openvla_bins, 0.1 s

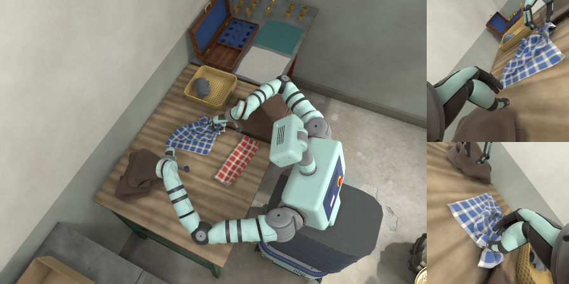R 17 -68 1520, -11 47 87, -98 -20 -1, 23, tips 13 22 104, 18 57 105, 4 57 105. L -184 71 1421, 2 31 95, 15 94 -31, 22, tips 13 -22 105, 18 -57 105, 4 -56 105. Base. Camera 2148, -5 -50 -86

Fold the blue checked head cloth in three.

125 132 121 127 132 128 72 128 128 128 128 128 128 128 128 128 128 128 128 128 128 128 68 128 128 128 128 128 128 128 128 128 128 128 128
